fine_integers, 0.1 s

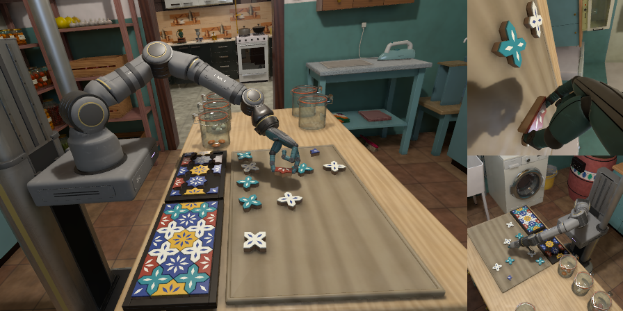R 594 -66 844, -17 -58 -80, 95 -30 2, 28, tips 13 11 104, 12 65 105, 6 37 53. Base. Camera 491 -727 1223, -4 90 -44, 100 1 -8
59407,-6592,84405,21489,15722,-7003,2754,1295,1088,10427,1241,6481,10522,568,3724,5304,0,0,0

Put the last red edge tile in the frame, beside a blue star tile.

56504,-6027,84304,23163,13777,-7689,1203,1372,2295,10343,1393,5362,10378,570,3730,5301,0,15,0
